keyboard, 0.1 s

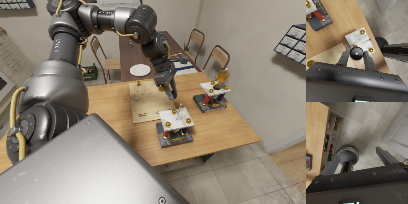R 578 373 53, 0 100 0, 76 0 -65, 110. L 88 361 380, 39 90 -20, -46 0 -89, 41. Base. Head 41 48. Camera 638, 0 74 67, 100 0 0

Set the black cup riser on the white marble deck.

L> d7 r4 s13 e2 x6
